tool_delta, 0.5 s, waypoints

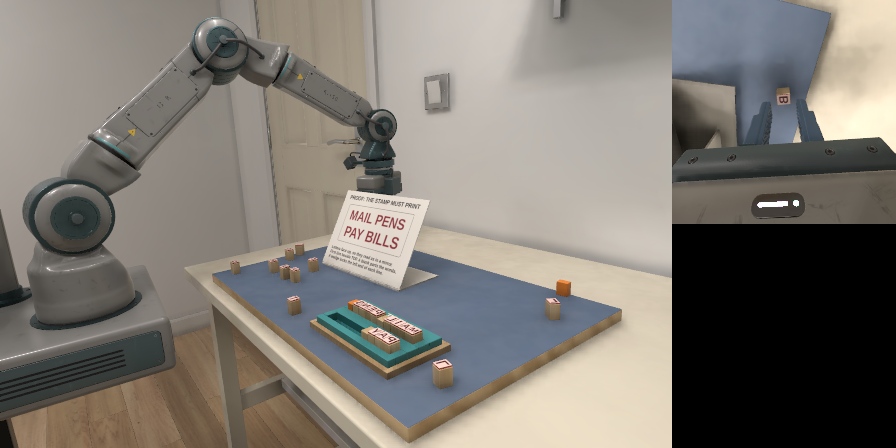R 88 233 975, 0 100 1, 65 -1 76, 29. Base. Camera 299, -2 22 98, 100 7 0

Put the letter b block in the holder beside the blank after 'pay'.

R499500521500500500471 B500500500
